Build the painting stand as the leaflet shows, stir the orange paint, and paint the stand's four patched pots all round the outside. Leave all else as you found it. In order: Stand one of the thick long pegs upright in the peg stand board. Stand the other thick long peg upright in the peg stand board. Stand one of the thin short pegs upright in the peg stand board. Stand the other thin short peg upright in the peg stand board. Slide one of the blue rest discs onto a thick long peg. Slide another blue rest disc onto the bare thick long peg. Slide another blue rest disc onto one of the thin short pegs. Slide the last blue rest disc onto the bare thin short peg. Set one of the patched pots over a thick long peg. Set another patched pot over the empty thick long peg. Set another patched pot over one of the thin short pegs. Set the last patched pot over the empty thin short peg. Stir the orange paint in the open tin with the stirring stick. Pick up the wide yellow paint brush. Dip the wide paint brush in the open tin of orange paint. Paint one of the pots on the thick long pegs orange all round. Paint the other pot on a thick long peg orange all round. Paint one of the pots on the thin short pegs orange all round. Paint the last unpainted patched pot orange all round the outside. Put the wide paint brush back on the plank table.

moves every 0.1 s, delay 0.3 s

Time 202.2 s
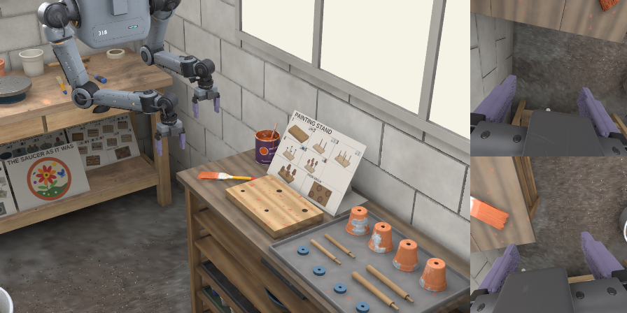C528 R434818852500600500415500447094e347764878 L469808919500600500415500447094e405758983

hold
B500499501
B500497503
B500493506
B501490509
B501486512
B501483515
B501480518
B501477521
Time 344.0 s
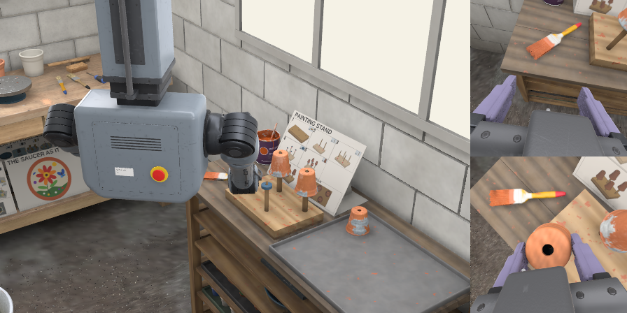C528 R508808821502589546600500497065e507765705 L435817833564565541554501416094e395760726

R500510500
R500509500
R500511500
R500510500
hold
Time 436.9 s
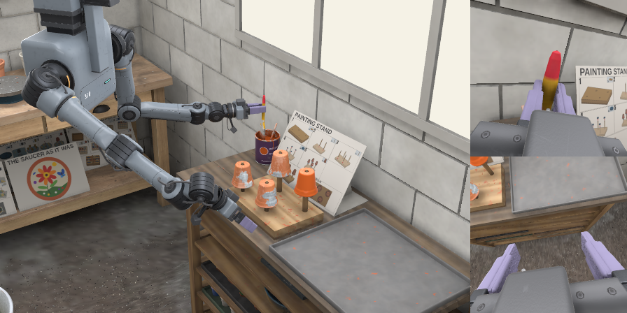C528 R507778666554576535554500416094e414740706 L533793904598501521521500402020e391780878

L500490500
L500479500500500499500
L501470501
L501466500
L500464498501501499500e497497510
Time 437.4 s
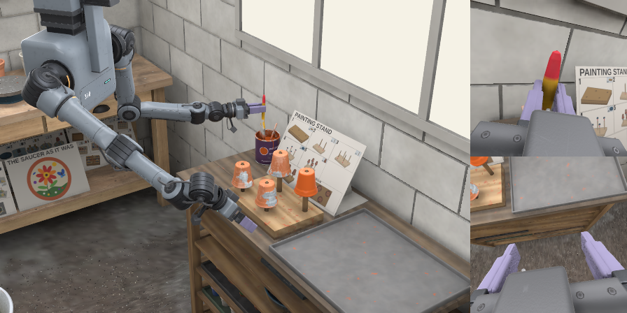C528 R507778666554576535554500416094e414740706 L533791904598501521521500402020e390780878

L499466494500502499500e497497510
L496474480498504501500
L495482464496506504500
L496485454494507504500
L500483452494508502500
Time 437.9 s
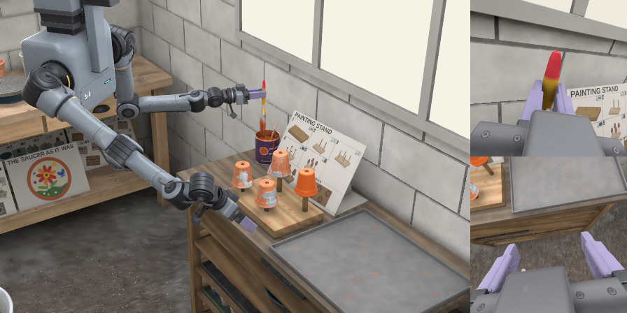C528 R507778666554576535554500416094e414740706 L533773903598500519519500402020e389778882

L503481452494508501500
L505480452494508501500
L506479453493507500500
L508480453494507499500
L509481452495507498500
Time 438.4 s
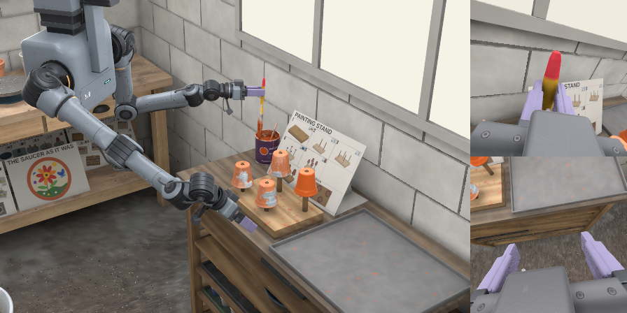C528 R507778666554576535554500416094e414740706 L531763879600507506506491401020e388779879

L510481452495507497500
L510483452495507497500
L511484452496507497500
L511486452498507497500
L512489451499507497500
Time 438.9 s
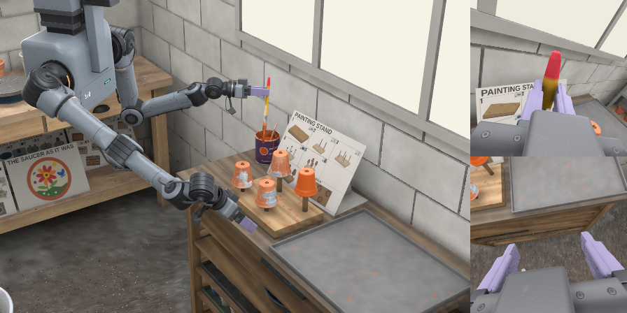C528 R507778666554576535554500416094e414740706 L535752852600505492493479402020e397782870

L512493451500508496500
L511497451502508496500
L510505451506508496500
L510513452509508496500
L507524458512508497500
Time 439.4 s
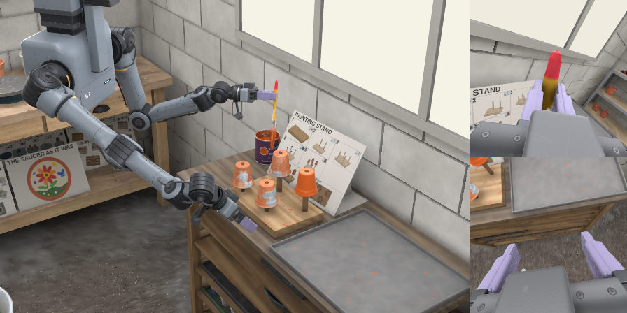C528 R507778666554576535554500416094e414740706 L541746825598498478478477405020e407782860

L504533466513507498500
L502542479509504499500
L501547490505502500500
L499546497
L499540504
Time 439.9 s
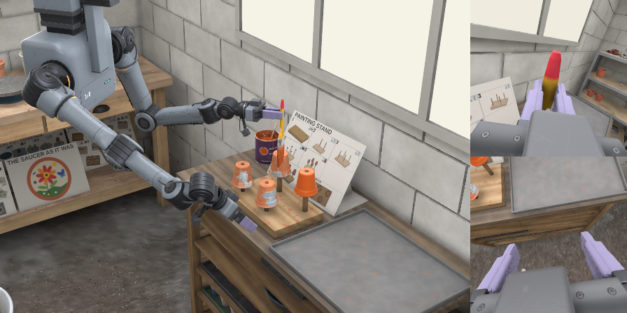C528 R507778666554576535554500416094e414740706 L545755800593497464464496407020e414780856

L498527518500500500500
L498511530
L499492523
L500477511
L500470505
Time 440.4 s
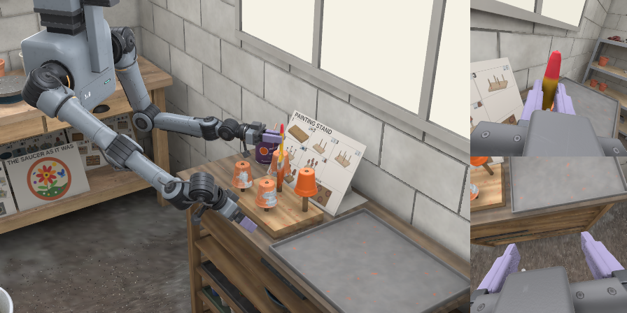C528 R507778666554576535554500416094e414740706 L545777801593498462462500407020e411781858

L500468507
L500468508
L501473503
L504497488
L509523474
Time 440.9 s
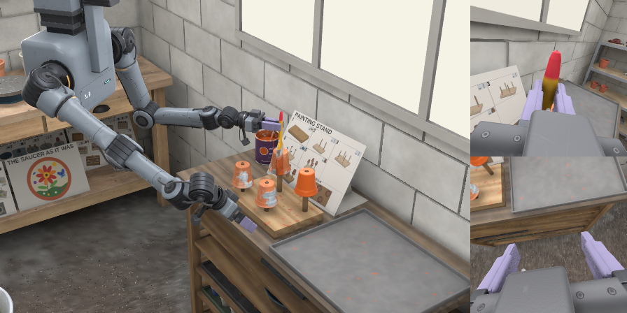C528 R507778666554576535554500416094e414740706 L545766809592498462462499408020e411780863

L512540477
L512543491
L502531510
L491514521
L491494518
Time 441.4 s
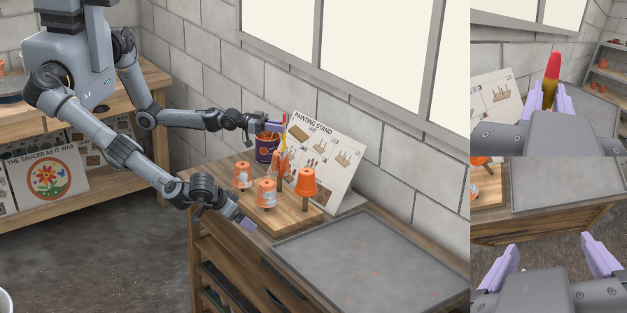C528 R507778666554576535554500416094e414740706 L548770802592498462462500408020e415780858

L496478509
L498469505
L497469506
L497469507
L500472504
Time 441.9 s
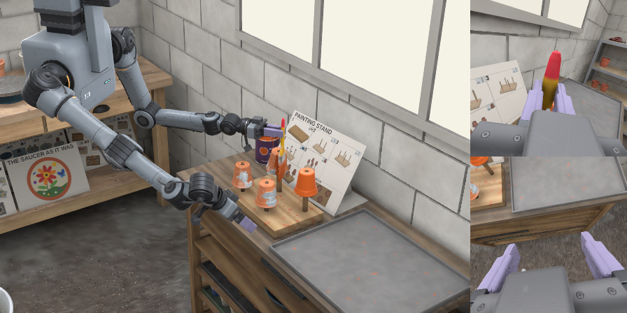C528 R507778666554576535554500416094e414740706 L547773808592498462462500408020e412780863

L509493495
L518516487
L521528491
L521530502
L519529516
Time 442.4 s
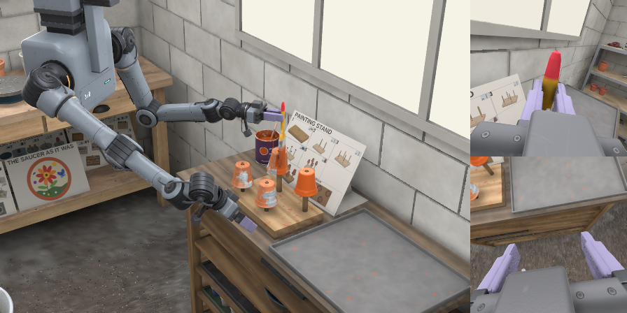C528 R507778666554576535554500416094e414740706 L548760809592498462462499408020e415779864

L513525524
L495519522
L479512514
L482499507
L493486503
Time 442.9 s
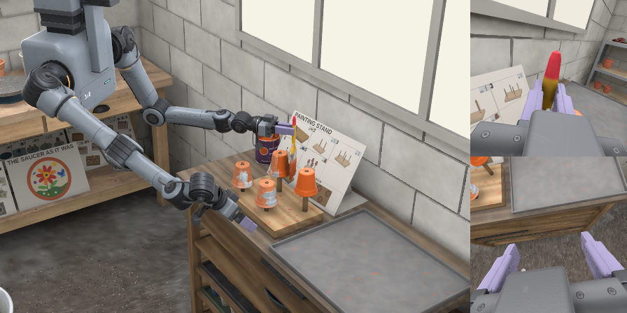C528 R507778666554576535554500416094e414740706 L558776813593498462462500407020e421777863

L498478501
L495477502
L494476502
L495475502
L496474502
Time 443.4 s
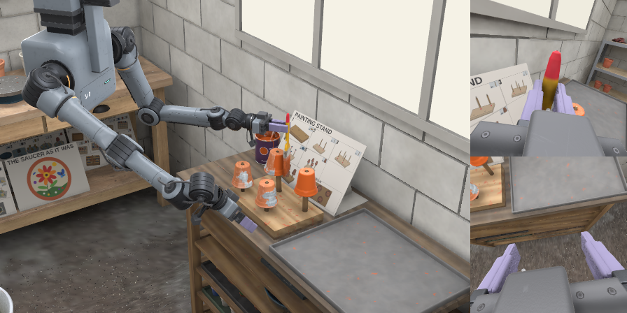C528 R507778666554576535554500416094e414740706 L552773817592498462462500408020e415779867

L498477503
L512495506
L526515510
L528525514
L522528517
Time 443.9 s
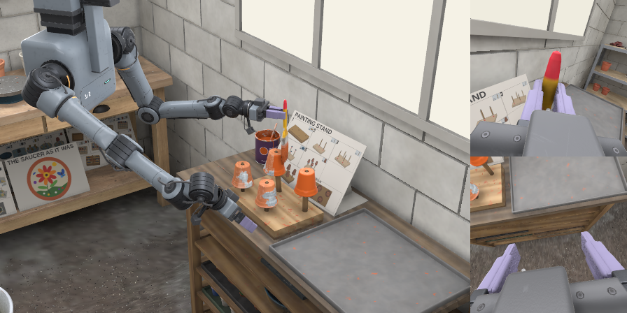C528 R507778666554576535554500416094e414740706 L549760818592498462462500407020e415778869

L511530523
L502529526
L498518517
L499506505
hold
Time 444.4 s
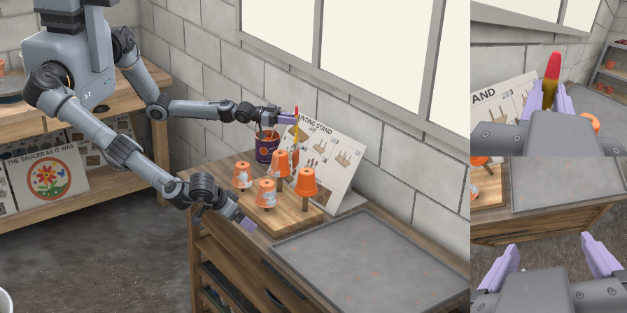C528 R507778666554576535554500416094e414740706 L561772827592498462462500408020e423775871

hold
L487503493
L476504486
L480494488
L492478495
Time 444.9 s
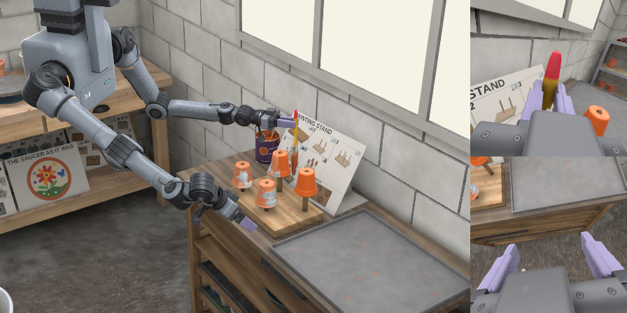C528 R507778666554576535554500416094e414740706 L561777831592498462462500408020e422775872

L497468498
L494468496
L493469496
L498473499
L512497509
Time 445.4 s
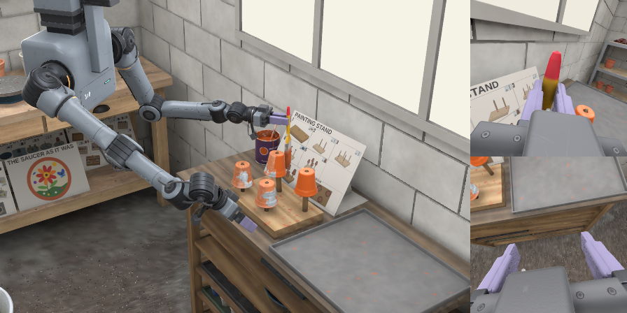C528 R507778666554576535554500416094e414740706 L553770827593498462462500407020e415777873

L523523519
L517539522
L503543517
L489533499
L484514484
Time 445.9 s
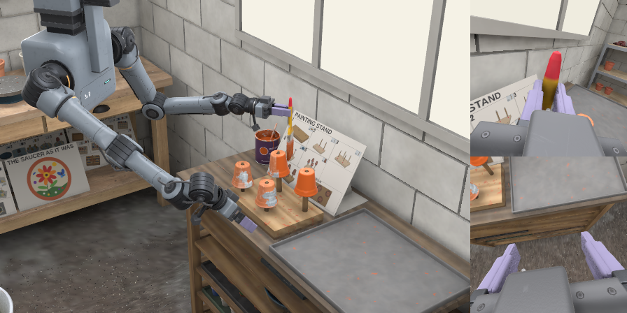C528 R507778666554576535554500416094e414740706 L557765830592498462462500408020e419776874

L489493485
L495477493
L497470496
L496469494
L496468494
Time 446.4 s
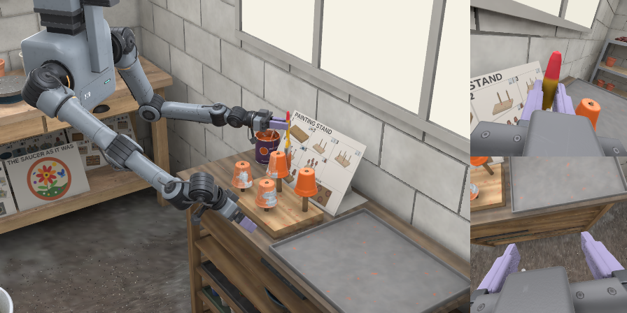C528 R507778666554576535554500416094e414740706 L553776829593498462462500407020e415777873

L498473498
L506497512
L512524526
L504539527499500500500
L491543517
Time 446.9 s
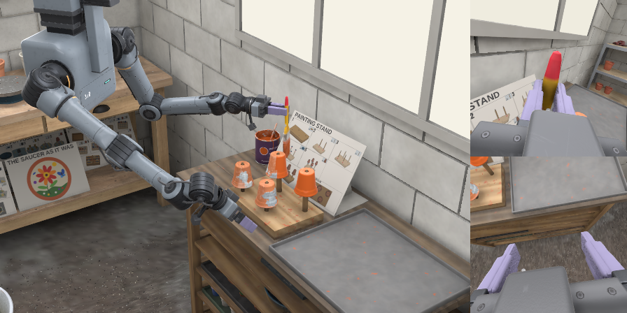C528 R507778666554576535554500416094e414740706 L551760827593498462462501407020e416777874

L487532497
L491514481
L496492483
L498477492
L499470495
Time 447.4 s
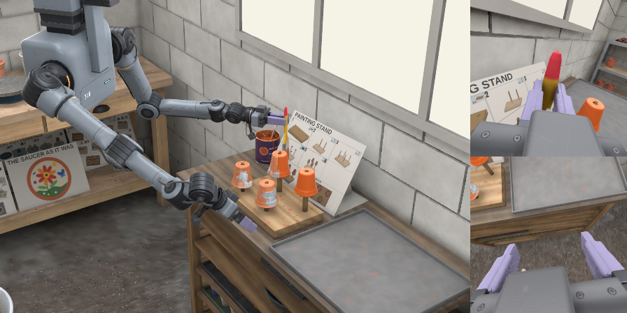C528 R506778666554576535554500416094e414740706 L551778836592498462462499408020e412777877

L499468493
L498468493
L499468496
L502471506
L505474518
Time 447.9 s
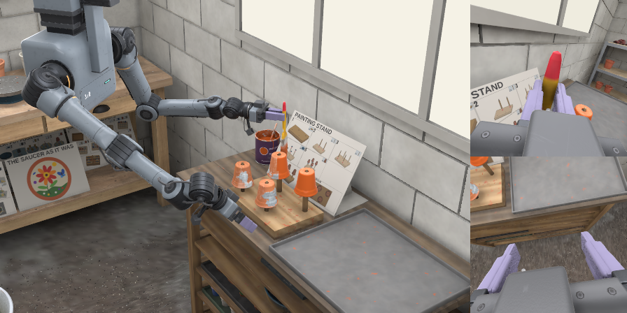C528 R507778666554576535554500416094e414740706 L549766830593499462462500407020e412778875

L505478531501497499500
L503484540501494499500
L496498544500491500500
L490509547500488500500
L486515548500487500500
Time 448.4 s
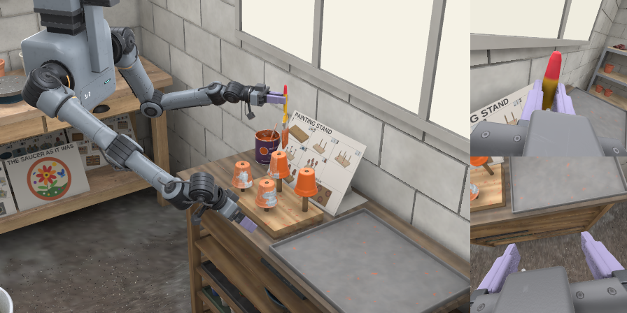C528 R507778666554576535554500416094e414740706 L551751836593498464464500407020e415775880

L486516548500487500500
L486516548500488500500
L485517547500488500500
L485517547500488500500
L485517546500488500500
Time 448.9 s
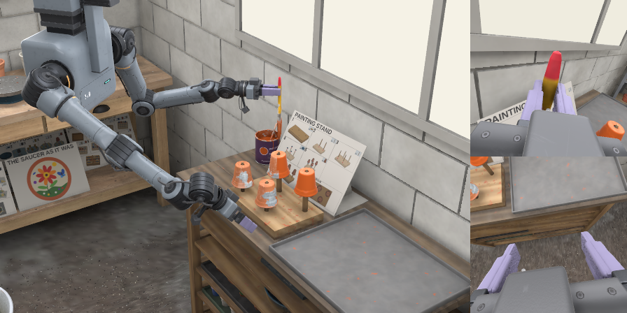C528 R507778666554576535554500416094e414740706 L546755862599499484484500401020e404777884

L485518546500488500500
L485518546499488500500
L485518543500489500500
L488519536500490500500
L493526521
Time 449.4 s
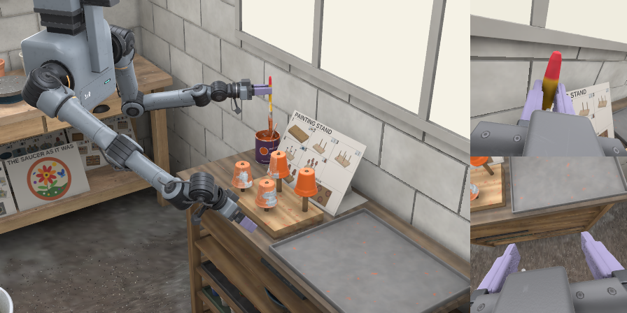C528 R507778666554576535554500416094e414740706 L538765889600499507507500400020e393778884

L498532506
L500535500
L500534499
L500530499
L500524500
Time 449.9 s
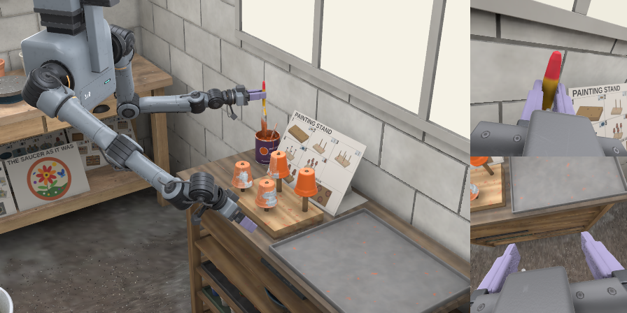C528 R507778666554576535554500416094e414740706 L533778904598499520520500402020e389779882

L500513500
hold
hold
hold
hold
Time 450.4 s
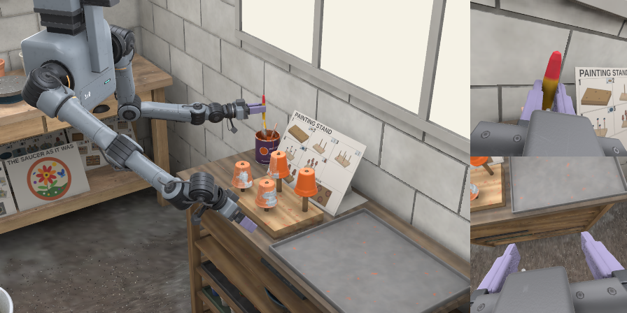C528 R507778666554576535554500416094e414740706 L533793904598499520520500402020e391780879

hold
hold
L500489500
L500478500
L500471501500499501500
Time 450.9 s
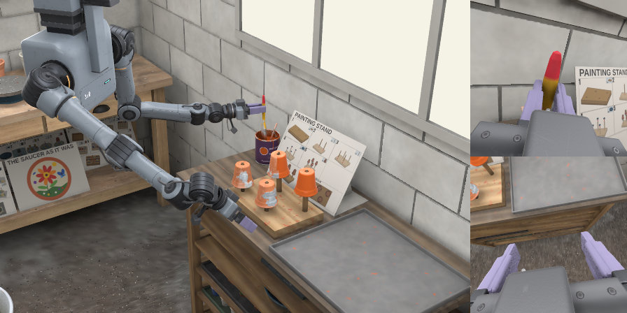C528 R507778666554576535554500416094e414740706 L533793904598499520520500402020e391780879

L500467500500500501500
L500464498499501501500e497496511
L498465495499501502500
L494470482499503505500
L491477467498506507500
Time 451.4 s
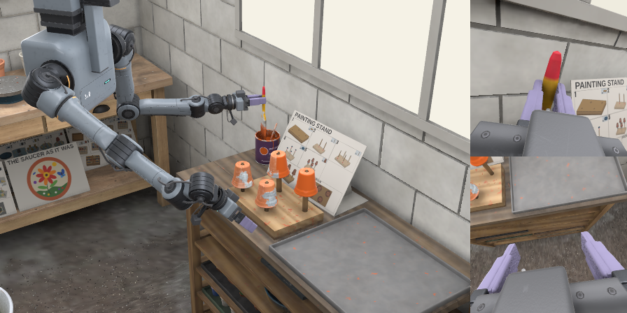C528 R507778666554576535554500416094e414740706 L533781904598500520520500402020e389779881

L494480458497509507500
L500481453497511505500
L507483450498513502500
L511485449498513501500
L515486449499513499500
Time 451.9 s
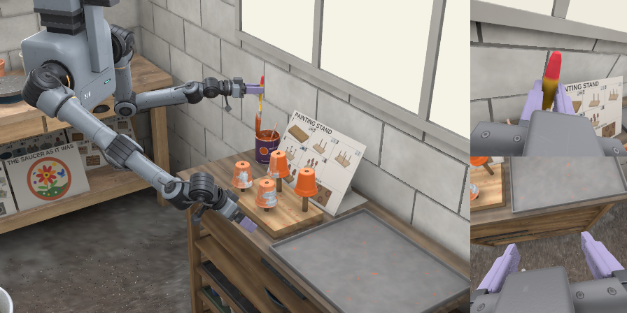C528 R507778666554576535554500416094e414740706 L530765891599511511512498401020e387777885

L517488450499514498500
L519491451499515497500
L521493452500515496500
L523499455501514494500
L523507461501514493500
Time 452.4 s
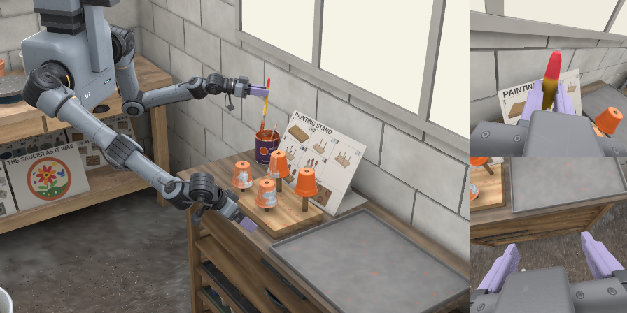C528 R507778666554576535554500416094e414740706 L536757863598512487487495401020e396777885

L514525476501509494500
L506541492501504497500
L500548498
L500541496
L502527483500500500500
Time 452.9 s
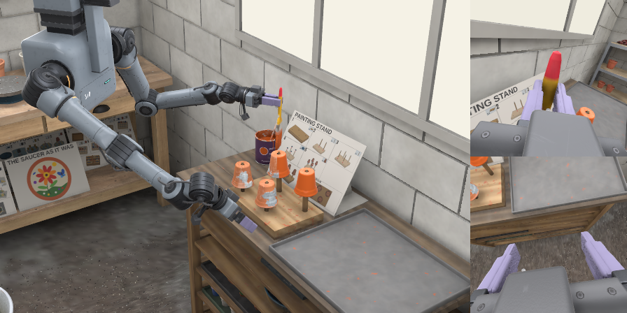C528 R507778666554576535554500416094e414740706 L547760841593502463463499407020e409776882

L503511472
L503492478
L501478490
L501470495
L501468493
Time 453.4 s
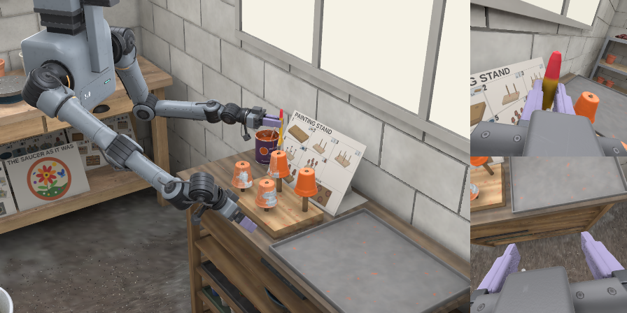C528 R507778666554576535554500416094e414740706 L547778833592501462462500408020e409778876

L501468493
L500473497
L496496513
L491523526498500500500
L486541522
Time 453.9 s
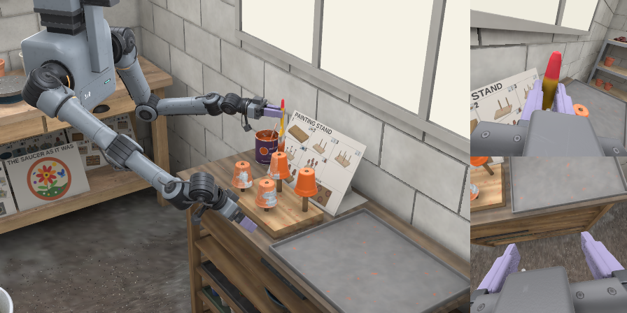C528 R507778666554576535554500416094e414740706 L548763829593502462462500407020e411778875

L487544508
L498531490
L509513479
L510492483
L504478492
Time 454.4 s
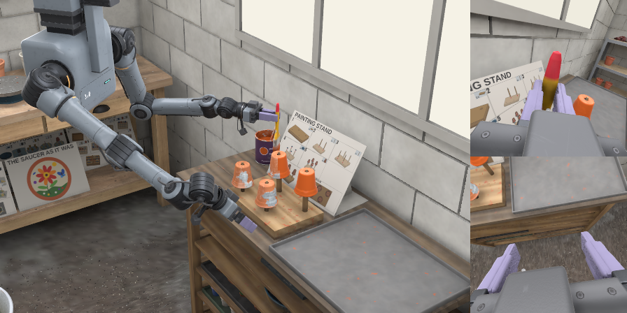C528 R507778666554576535554500416094e414740706 L543775836592501462462499408020e404778879

L502471496
L503468494
L504467493
L502471496
L492493506
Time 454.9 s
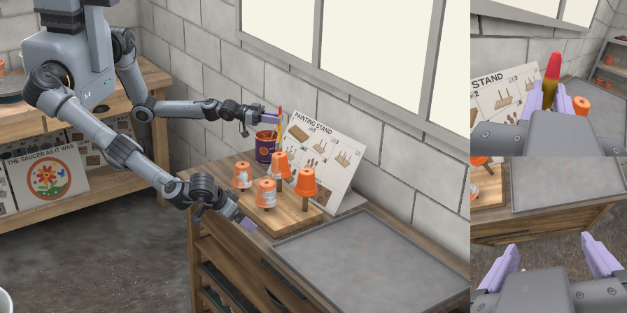C528 R507778666554576535554500416094e414740706 L546770830593502462462499407020e408779875

L482516513
L476529508
L478530497
L482528484
L487526477
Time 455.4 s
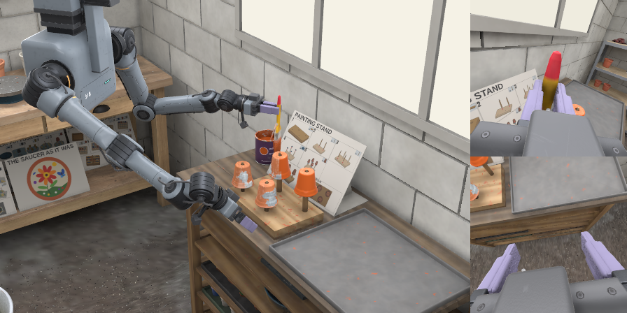C528 R507778666554576535554500416094e414740706 L543763831592501462462499408020e407779877

L504520479
L520511486
L519496493
L507486497
L503480498
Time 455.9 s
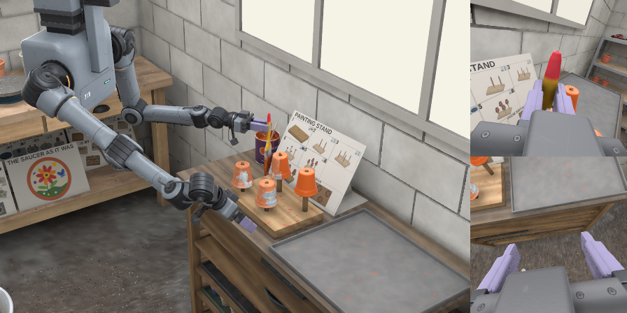C528 R506778666554576535554500416094e414740706 L535778823593501462462499407020e399781871

L506477499
L507474498500500499500
L506473498
L505474498
L502477498
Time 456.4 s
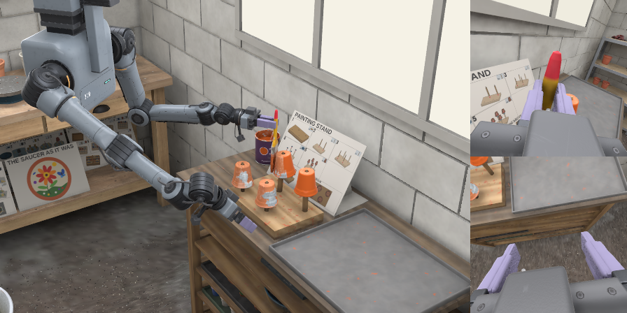C528 R507778666554576535554500416094e414740706 L541771821593502462462499407020e405781870

L489494494
L475513490
L470526486
L476528483
L488529478
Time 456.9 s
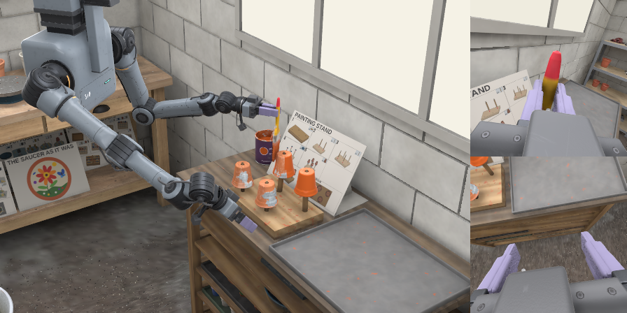C528 R507778666554576535554500416094e414740706 L541760819592502462462499408020e407780870

L497529475
L500517484
L500505495
hold
hold
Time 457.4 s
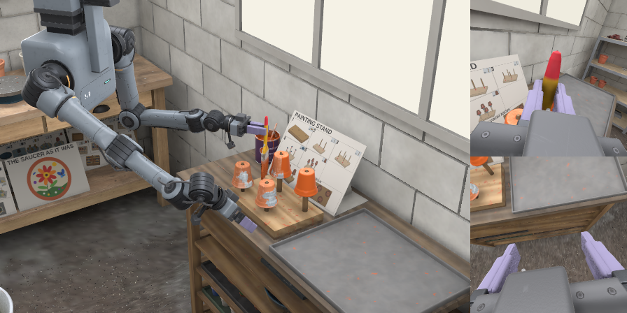C528 R507778666554576535554500416094e414740706 L531775809592501462462499408020e396783864

L514504507
L526505514
L521491511
L509477505
L505471502
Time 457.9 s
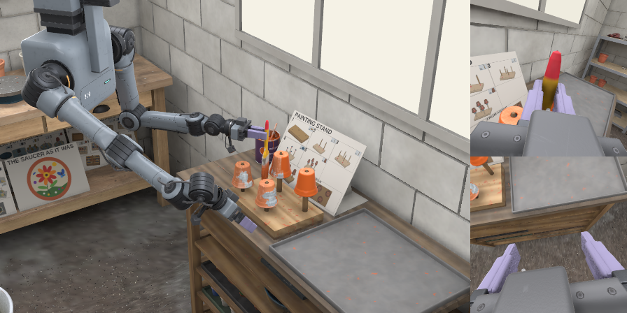C528 R506778666554576535554500416094e414740706 L533778809593501462462499407020e398782863

L507469503
L507467504
L503472502
L489496491
L476522480
